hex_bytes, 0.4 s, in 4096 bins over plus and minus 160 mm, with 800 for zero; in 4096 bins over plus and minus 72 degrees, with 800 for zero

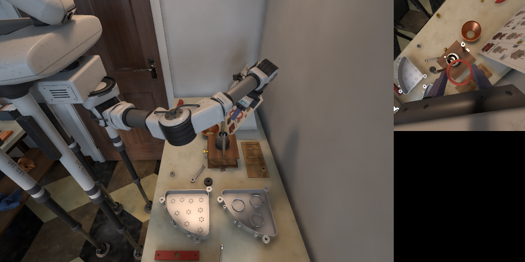R 147 506 667, -33 93 19, 55 2 83, 58. Base. Camera 786, -3 67 74, 100 5 0

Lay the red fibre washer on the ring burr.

97B6DF87A91780053B915800800800
